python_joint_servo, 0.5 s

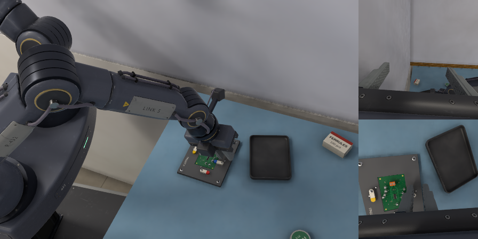R joints -37 61 -10 82 -16 29 -39, 545 95 36, 29 18 -94, 95 -17 26, 17. L joints 4 -51 -1 135 40 16 117, 331 266 448, 99 -13 -7, -13 -99 -4, 110. Torso joints 505. Camera 702 -527 980, -25 58 -78, 96 27 -10
right.servo_j([-0.645, 1.059, -0.183, 1.430, -0.279, 0.509, -0.675])
right.gripper.move(0.017)
left.servo_j([0.066, -0.883, -0.025, 2.353, 0.693, 0.279, 2.038])
left.gripper.move(0.110)
torso.move(0.505)

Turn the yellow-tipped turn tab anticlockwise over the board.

right.servo_j([-0.722, 1.031, -0.148, 1.473, -0.235, 0.775, -0.621])
left.servo_j([0.067, -0.884, -0.026, 2.352, 0.693, 0.280, 2.038])
